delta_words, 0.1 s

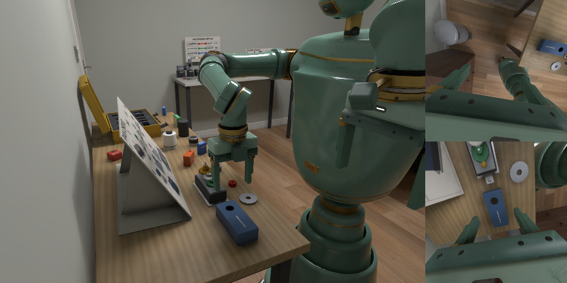R 45 352 585, 1 100 0, 93 -1 37, 76. L 235 202 343, 0 100 0, -38 0 93, 110. Base. Camera 476, -1 38 92, 100 1 0

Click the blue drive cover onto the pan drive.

R right 7 down 30 near 20 ccw 1 L right 0 tipaway 0 B500500500
